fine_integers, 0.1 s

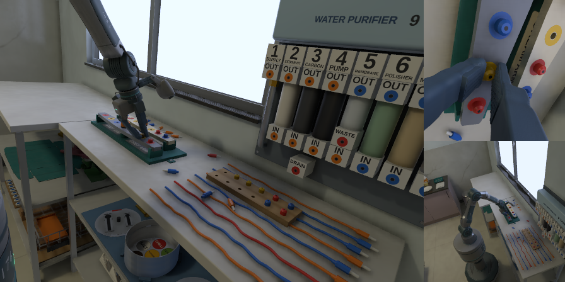R 510 326 903, 35 10 -93, 89 27 36, 13. Base. Camera 292 -493 1197, 50 80 -33, 87 -48 15
50984,32615,90310,17200,23167,4327,1260,0,0,0

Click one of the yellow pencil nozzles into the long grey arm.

50970,32610,90441,17197,23177,4317,2274,-5,-4,-1
